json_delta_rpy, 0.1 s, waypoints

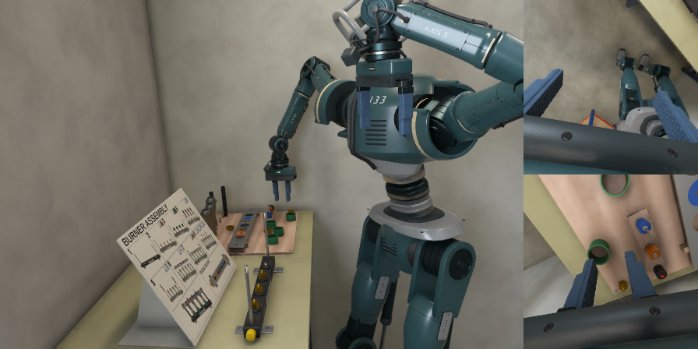R 130 -541 95, 0 0 -100, 73 -68 0, 35. L 290 308 475, 0 0 -100, 0 -100 0, 110. Base. Camera 842 1045 615, -36 -90 -24, -92 39 -8

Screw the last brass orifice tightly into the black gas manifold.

{"right": {"position": {"x": -62.2, "y": -74.3, "z": -32.3}, "rotation": {"roll": -0.7, "pitch": 0.4, "yaw": 12.8}}, "left": {"position": {"x": 0.2, "y": -0.2, "z": 0.1}, "rotation": {"roll": -0.2, "pitch": 0.3, "yaw": 0.0}}, "base": {"forward": -0.1, "left": 0.1, "turn_left": 0.0}}
